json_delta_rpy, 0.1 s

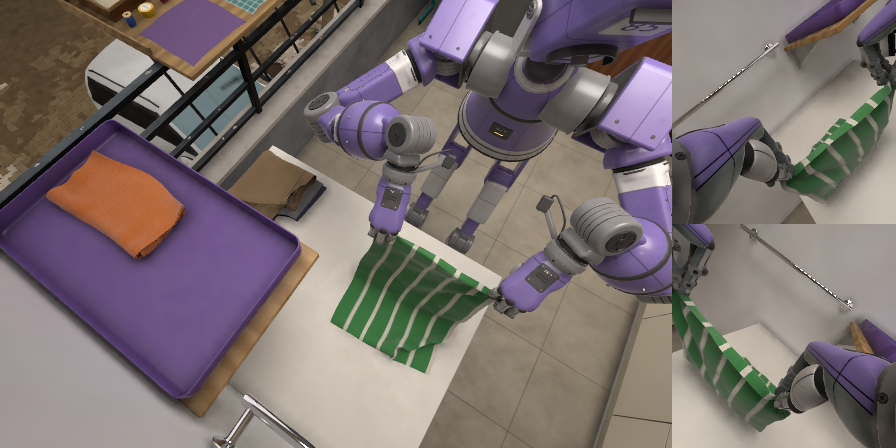R 472 -89 1049, 5 3 -100, 97 24 6, 0, tips 13 39 125, 20 52 126, 4 51 126, -12 47 122. L 471 153 1065, 5 -3 -100, -97 24 -6, 0, tips 14 -46 125, 22 -49 125, 2 -49 127, -13 -47 122. Base. Camera 762 -19 1739, -33 -24 -92, -56 83 -1

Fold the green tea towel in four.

{"right": {"position": {"x": -8.4, "y": -0.5, "z": -8.4}, "rotation": {"roll": -0.5, "pitch": 1.5, "yaw": 0.0}}, "left": {"position": {"x": -8.5, "y": -0.6, "z": -8.5}, "rotation": {"roll": 0.2, "pitch": 1.1, "yaw": 0.1}}}
